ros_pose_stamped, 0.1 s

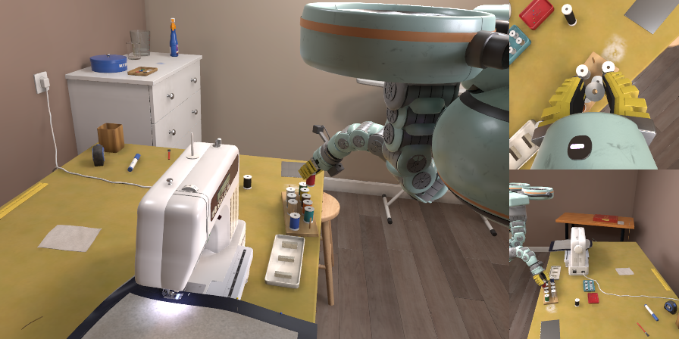R 601 -66 123, 65 9 -75, 14 -99 1, 25. Camera -242 750 639, 74 -54 -41, -57 -82 3
pose: {position: {x: 0.6008, y: -0.0657, z: 0.1229}, orientation: {x: -0.934, y: -0.067, z: -0.350, w: 0.022}}
gripper: {position: 0.0250}

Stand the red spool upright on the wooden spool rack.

pose: {position: {x: 0.6057, y: -0.0646, z: 0.1219}, orientation: {x: -0.934, y: -0.067, z: -0.350, w: 0.023}}
gripper: {position: 0.0192}
